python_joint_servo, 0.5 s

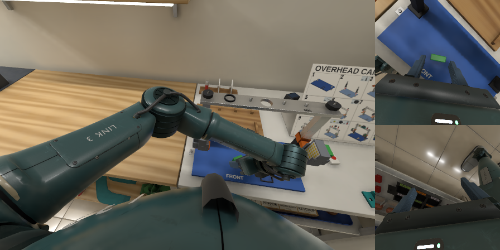R joints 18 39 -109 55 -158 15 -137, 137 -355 429, 0 -1 -100, -66 75 -1, 110. L joints 77 -22 -109 73 -120 92 131, 394 -135 838, 43 26 -87, 51 -86 -1, 58. Torso joints 402. Base. Head 9 49. Camera 107 12 1327, 65 10 -75, 15 -99 0
right.servo_j([0.309, 0.673, -1.897, 0.958, -2.763, 0.263, -2.399])
right.gripper.move(0.110)
left.servo_j([1.351, -0.376, -1.908, 1.274, -2.100, 1.612, 2.288])
left.gripper.move(0.058)
torso.move(0.402)
base.move(0.000, 0.000, 0.000)
head.move(0.149, 0.848)

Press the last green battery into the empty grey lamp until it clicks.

left.servo_j([1.339, -0.372, -1.923, 1.263, -2.111, 1.594, 2.286])
head.move(0.151, 0.848)
